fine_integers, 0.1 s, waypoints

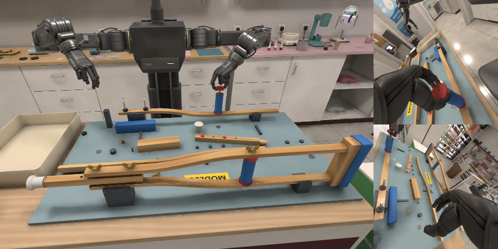R 474 -234 264, 0 0 -100, 70 71 0, 42, tips 13 12 105, 20 66 105, 6 67 105, -8 34 55, -18 33 50. L 383 265 189, 0 0 -100, -26 96 0, 32, tips 13 -17 104, 20 -61 105, 5 -62 105, -9 -35 47, -18 -35 43. Base. Camera 1205 67 551, -83 5 -55, 7 100 -1
47409,-23400,26359,11978,29039,-20,4212,1279,1174,10483,2003,6618,10527,561,6675,10514,-827,3364,5544,-1778,3319,4970,38328,26492,18939,-4188,31124,-59,3218,1266,-1684,10423,2048,-6137,10505,508,-6185,10485,-890,-3522,4697,-1846,-3505,4302,0,0,0

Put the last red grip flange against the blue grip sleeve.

47463,-23359,26328,11908,29059,-12,4243,1244,1100,10475,2001,6630,10526,558,6681,10511,-831,3381,5515,-1800,3317,4943,38289,26522,17210,-4193,31119,-69,1809,1348,-2731,10242,1919,-5660,10412,522,-5738,10361,-811,-3448,4735,-1786,-3414,4316,-6,-47,-5
